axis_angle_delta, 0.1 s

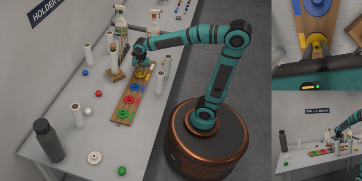R 549 -65 47, 0 0 -100, 99 17 0, 29. Base. Camera 304 1065 1145, 16 -65 -74, -97 -25 1

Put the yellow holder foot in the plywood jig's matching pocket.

position: 0.0 0.0 -0.8; rotation: 0.50 -0.84 -0.20 0.1; gripper: 2.0
base: 0.0 0.0 0.0
